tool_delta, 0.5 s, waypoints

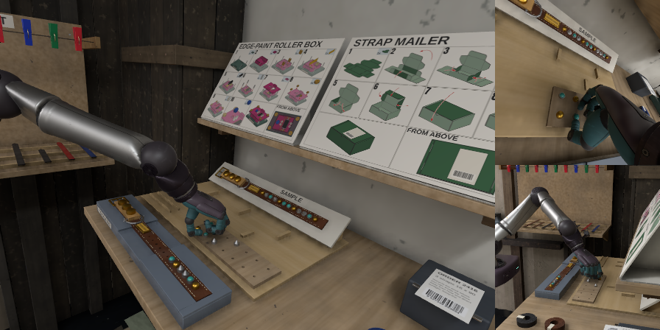R -68 386 618, 0 100 0, 95 0 32, 11, tips 18 28 106, 17 65 108, 6 44 74, -10 40 66, -21 39 60. Base. Camera 402, 2 30 95, 100 -8 0

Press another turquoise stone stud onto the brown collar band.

R500500502500500500492t500505500i501495500m500500500r500500500l500500500 B500500500
